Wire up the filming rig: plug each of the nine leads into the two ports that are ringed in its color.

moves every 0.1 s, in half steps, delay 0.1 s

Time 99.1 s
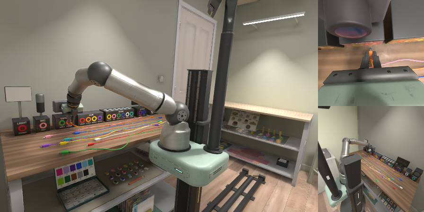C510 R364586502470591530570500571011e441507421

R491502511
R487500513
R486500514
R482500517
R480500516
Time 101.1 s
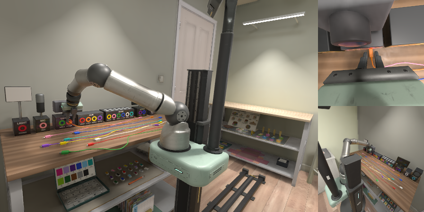C510 R363583504470590530571500570021e440508422

R577464544500524500503e517472492
R582478562500528500500e508482506
R582492569498528499500e502490516
R582498571498528499500e497496522
R579500572500528500500e495498526
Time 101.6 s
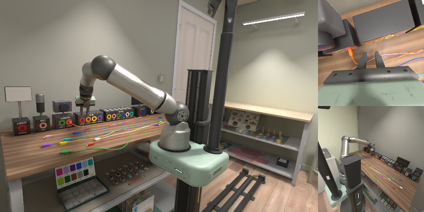C510 R383575516477591536585500553024e444501421

R578500571500528500500e493500529
R578500574500528500500
R579502572501528498500
R579500572501528498500
R579498572500528500500e488508543
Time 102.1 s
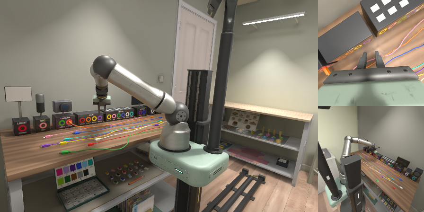C510 R405575536488591540596500529024e443500430

R578498574500528500500e488512547
R579502572500528500500e489512553
R579500572500528500500e491512557
R579498572500528500500e493512560
R578500574501528498500e496516564
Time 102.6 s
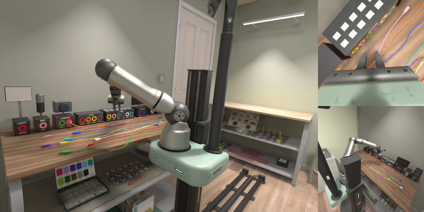C510 R427575556499591542600501502024e440502444

R578500574501528498500e499516567
R579500572500528500500e501518570
R579498572500528500500e503520574
R579500572500528500500e508520575
R579500572500526500500e511522577
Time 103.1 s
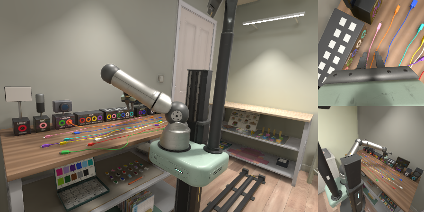C510 R449575576510591541597500475024e440507463

R579500572500526500500e516526580
R577502573500528500500
R578510571502528501500
R578518571502528501500
R574530566501528498500e529546579
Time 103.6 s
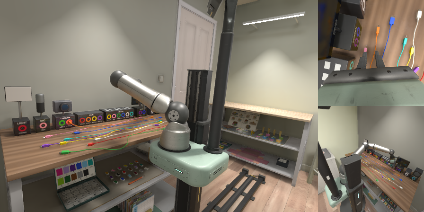C510 R471576596520591537587500451024e445514485

R567546559500526500500e529554575
R551552546500520500500
R537546532500512500500
R519532518
hold
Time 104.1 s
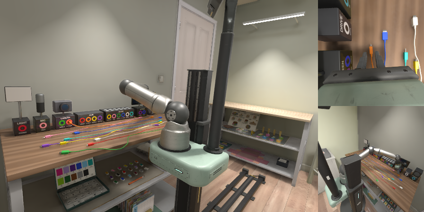C510 R487587610528591531575500434024e453525504

R500502500
hold
hold
R499514504502502501500
R500526507
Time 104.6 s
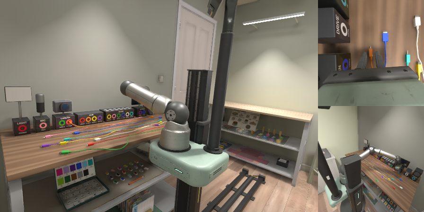C510 R488589611528591531575500434024e454526504

R501530506501502498500
R500526500
R498518499
R500508500
hold
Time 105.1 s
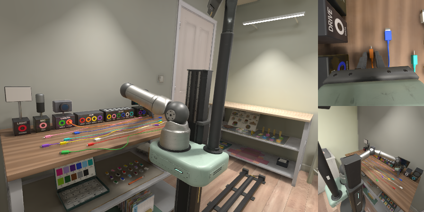C510 R488595612529590532574500433024e454530505

hold
R500500500500500500476
hold
hold
hold
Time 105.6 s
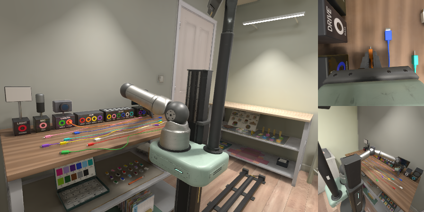C510 R488596612529590532574500433011e454530505

R500496500
R501474498500498500500
R498450492500494500500e496474488
R482436473500486500500
R462436456500476500500
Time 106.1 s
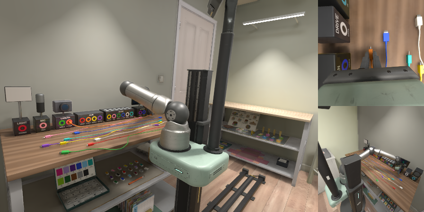C510 R487589611527590533576500435011e453527504

R446450437500468500500
R433472427498468499500e466450417
R426488424498468499500e467462413
R424496423500468500500e473464415
R425500421500468500500e480464415
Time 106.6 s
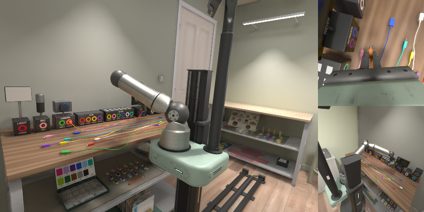C510 R470579592517590539592500460011e445512484

R424500423500468500500e488464417
R426500424498466499500e493466421
R427498422498466499500e498466424
R425500421500468500500e502468425
R424500423500468500500e506470430
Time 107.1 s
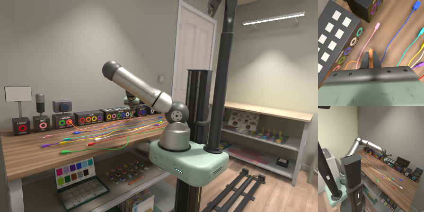C510 R450579571504590543600500491011e442503461

R424500423499468502500e510472435
R426498424499468502500
R426498424500468500500
R424500423498468499500
R425500421498468499500e514484447
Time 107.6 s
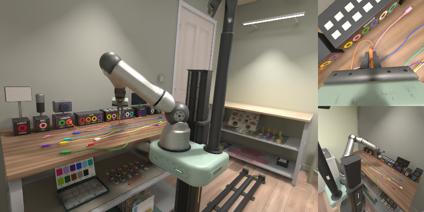C510 R429579550491590542598500522011e445495443

R424498423500466500500e514486450
R424500423500466500500e515486455
R424500426499468502500e515488462
R422504429499468502500
R418510436500468500500
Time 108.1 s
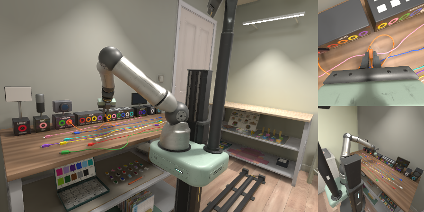C510 R408579529478591536586500551011e449491430

R414522460500468500500
R417532483500470500500
R437534508500480500500e473532530
R461528519499490502500e476530529
R482518517e487516520
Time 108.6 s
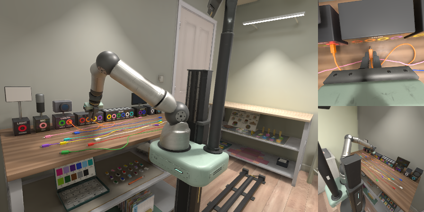C510 R388586522471591530571499570011e446495431

hold
hold
hold
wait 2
R499500504
R496502507
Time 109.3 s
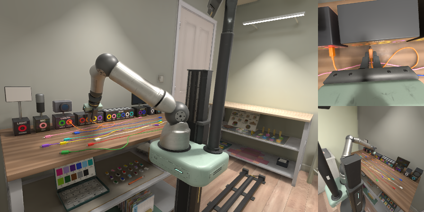C510 R386587524470591530571500571011e444497434

R493502507
R492500509
R488498514
R484498516
R479500520
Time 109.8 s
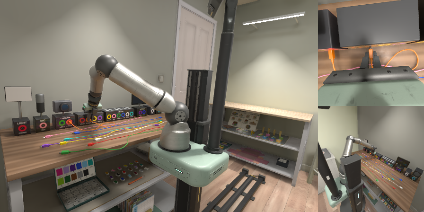C510 R385587526470591529571500571011e443499436

R481502518
R483502515503500502500
hold
R490502508
R497502501
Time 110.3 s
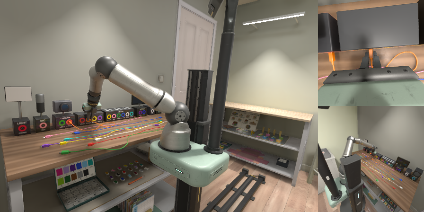C510 R384587527471591529570500571011e442500437

R500502500
R500502500
hold
hold
R500502500500500500510
hold
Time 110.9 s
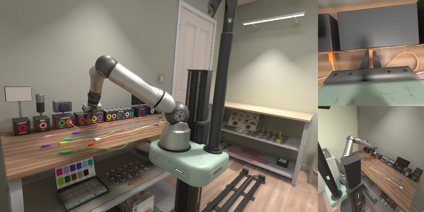C510 R384587527470590530571500571011e442499437

hold
hold
R503490495
R509472487500498500500
R508462477500490500500
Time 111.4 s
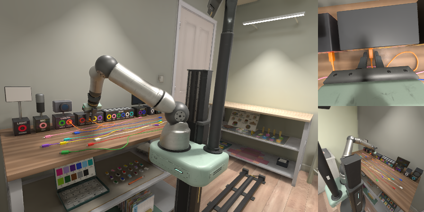C510 R384587527470590530571500571021e443498436

R504464472500478500500
R496472466500470500503e524466497
R491478460500466500500
R484484456499464497500
R481486456500464500500
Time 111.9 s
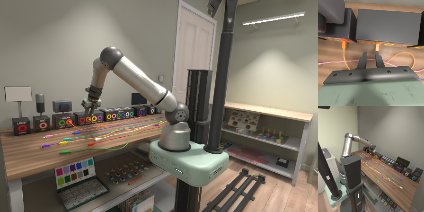C510 R384578518464590523554500584024e449489434

R478490457500464500500
R478494457500464500500
R474496456500464500500
R474496456500464500500
R474498456498464499500e499500504
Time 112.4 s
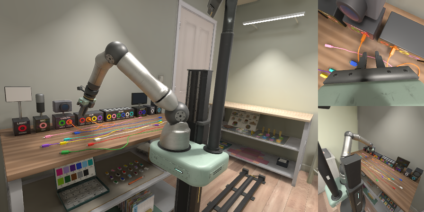C510 R378576506459590510522499598024e453484436

R476498457498464499500
R476500457500464500500
R476498457500464500500
R474500456500464500500
R473500458500466500500
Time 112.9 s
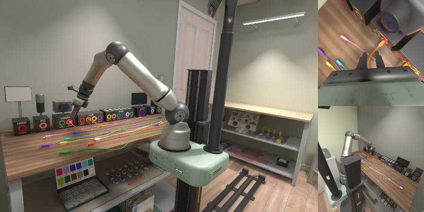C510 R371575494458591495487500599024e453484438

R474502456500466500500
R474504456500464500500
R476506457499464502500
R476508457497464501500e482522505
R476510457500464500500
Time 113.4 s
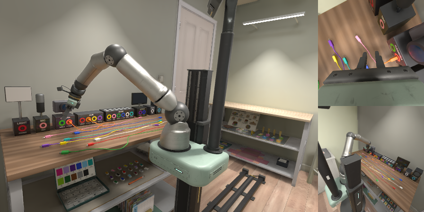C510 R364576482462591482455499589024e451487441

R476514457500464500500
R478518461500464500500
R478524461500464500500
R481528463500466500500
R485530468500468500500
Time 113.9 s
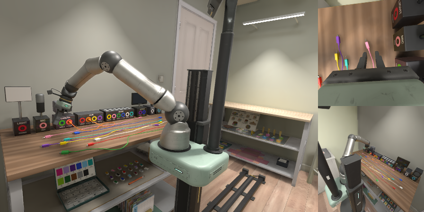C510 R358580471471591470427500569024e445494442

R486532474500474500500
R487532477500486500500
R491524482500494500500
R497512491
hold
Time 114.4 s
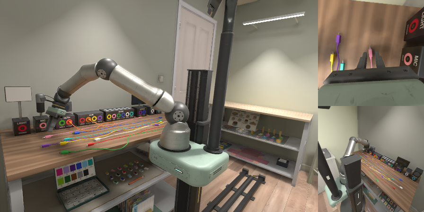C510 R354589464478591465415500553024e441502444

hold
hold
R500512500
R503524499
R503528499497498501500
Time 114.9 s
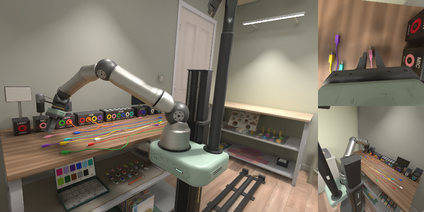C510 R354591463478591465415500553024e440502443

R501524498
R500516500500500500500
R500508500
hold
hold
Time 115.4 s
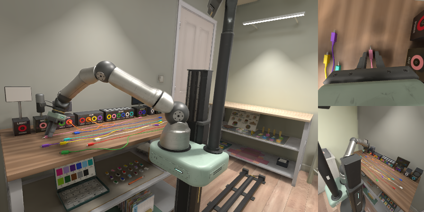C510 R354595463478591464415500552024e439504444

R500500500500500500476
hold
hold
hold
R500496500
R501480498500502500500
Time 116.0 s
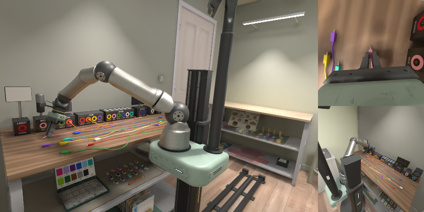C510 R354595463478591464415500553011e439504444

R501462498500506500500e512480486
R501464498500518500500
R501476498500530500500
R499480502500536500500
R499480502500536500500
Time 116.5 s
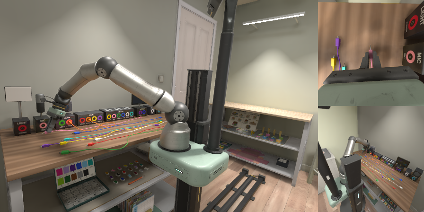C510 R354588463473591467423500563011e442499441

R499482502500538500500
R499482502500538500500
R495480504500538500500
R494482506500538500500e511494466
R491484506500538500500
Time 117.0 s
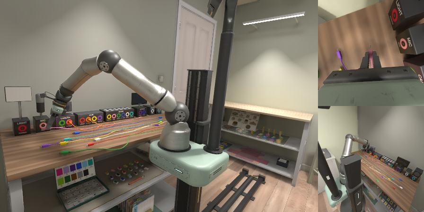C510 R354583464463591479450500587011e446493434

R490488508501538498500
R489490512500538500500
R487494513502538501500
R487498513500538500500
R485502512500538500500
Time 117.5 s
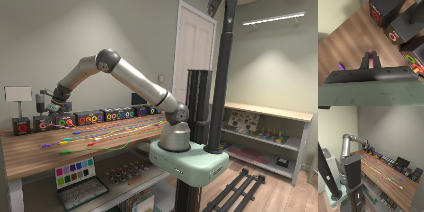C510 R351580467458591494485500599011e447494426

R486502514500538500500
R487504513500538500500
R487506513500538500500
R487508513500538500500e486538471
R487506513502538501500
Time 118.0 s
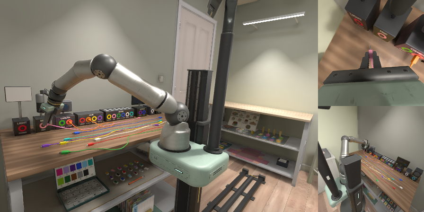C510 R347581470459591509521500598011e445500419

R487508513502538501500
R487508513500538500500
R487510513500538500500
R489512509500538500500
R491514511500536500500
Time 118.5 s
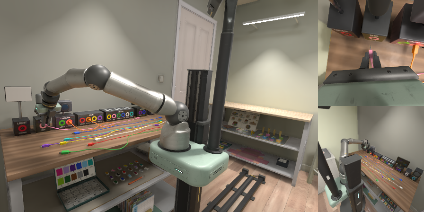C510 R344583474464591523554500584011e441512414

R488516514500526500500
R487516513500514500500
R492512509499506502500
hold
R500500500500500500500
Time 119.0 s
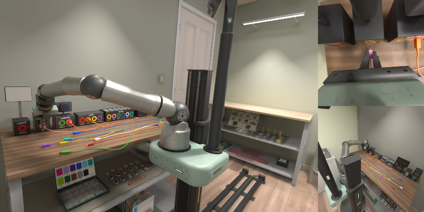C510 R341587477470591530570500571011e437520416

hold
hold
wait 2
R499500502
R495500504
R493500507
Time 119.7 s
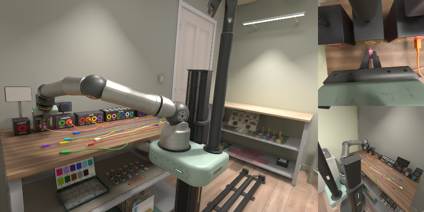C510 R341587477470591530570500571011e437520416

R491500511
R486500514
R482500517
R483500515
R487500513
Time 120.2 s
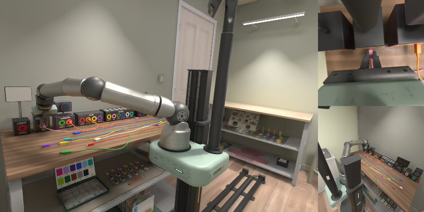C510 R338587479471591529571499571011e435522421

hold
R488502511502500504500
hold
hold
R487500513
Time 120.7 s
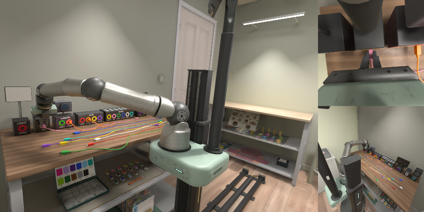C510 R337587480471591529571500571011e434523423

R481500518
R481500518
hold
R490500508e499506490
R498502499
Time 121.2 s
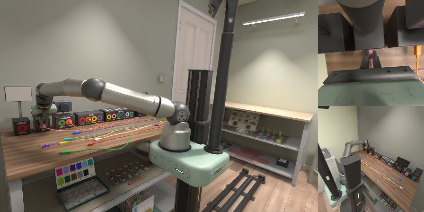C510 R337587480473592529571499571011e434524424

R501500498
hold
R500500500
hold
R501500498500500500510
hold
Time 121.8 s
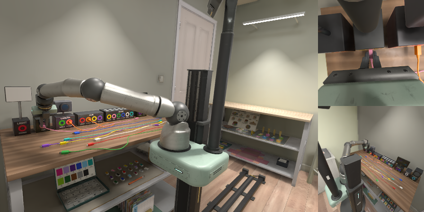C510 R337587480470591530571500571011e435524421

hold
hold
R501496498
R511478495500502500500
R526458493500504500500
R548452510500512500500
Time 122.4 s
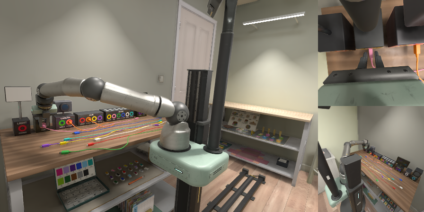C510 R338585479470591530571500571021e435522420

R568458535500522500517
R578472557500526500500
R581484566500526500500e514474490
R578494574501526498500e507486497
R576498574501526498500e504488505
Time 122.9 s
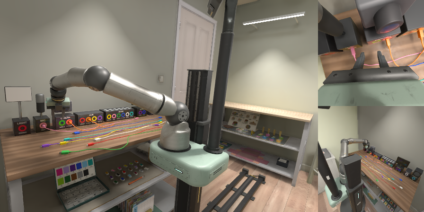C510 R356575490476590535583501556038e441511414

R576500577500526500500e502488511
R577500575500526500500e500490514
R576498574500526500500e498492518
R577500575501526498500e494494523
R577500575499526497500e494496527
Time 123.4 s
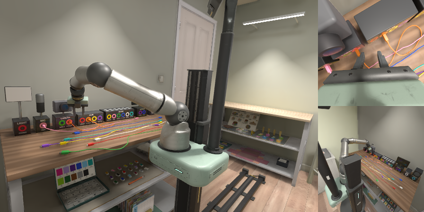C510 R377575510485590540594501534038e442508417

R576500574500526500500e492498531
R576500574500526500500e492500533
R576498574500526500500e492500538
R577498575500526500500e491500542
R577498575500526500500e491502547
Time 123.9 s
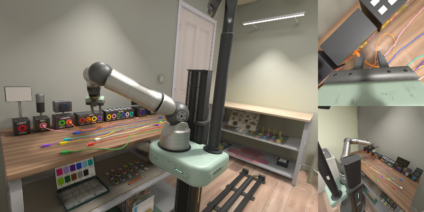C510 R398575531495591542599500510038e440507426

R577500575501526498500e490506551
R576500574501526498500e491506554
R576500574500526500500e492508559
R576500574500524500500e494510563
R577498575500524500500e496510567
